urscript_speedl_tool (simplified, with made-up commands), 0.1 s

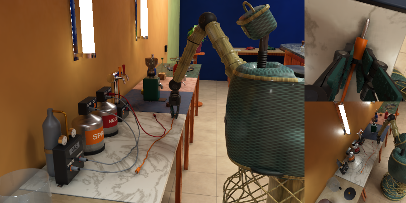R 162 702 2077, 3 100 9, 96 0 -27, 16. Base. Camera 722, 0 28 96, 100 0 0

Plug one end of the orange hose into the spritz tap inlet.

speedl(in_tool([-0.047, -0.081, -0.051, 0.01, 0.04, -0.47]), a=5)
rq_move(254)
set_base([0.000, 0.000, 0.00])
